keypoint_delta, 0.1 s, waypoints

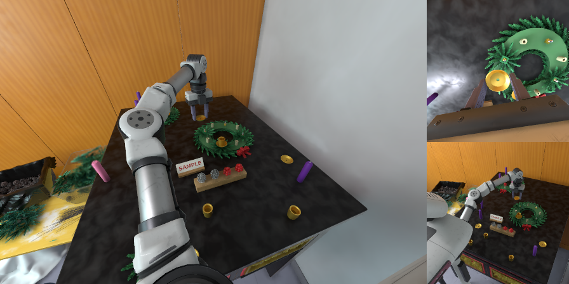R -62 333 623, 1 100 0, 90 0 44, 50. Base. Head -18 38. Camera 471, 0 62 79, 100 0 0

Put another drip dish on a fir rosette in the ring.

R518559526502501503494501499 B500500500 E503499
